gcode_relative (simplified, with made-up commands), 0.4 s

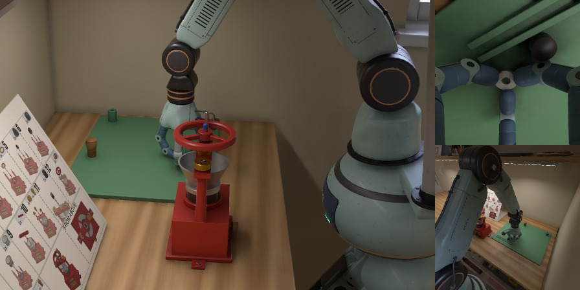R 403 -42 12, -1 0 -100, 87 49 -1, 18, tips 0 -18 133, 14 7 133, -15 8 133. Base. Camera 312 1267 692, 0 -90 -44, -100 -3 4

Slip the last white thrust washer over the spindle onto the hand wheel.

G91 G1 X-4.2 Y18.7 Z53.7 A0.0 B0.0 C3.7 S2.4
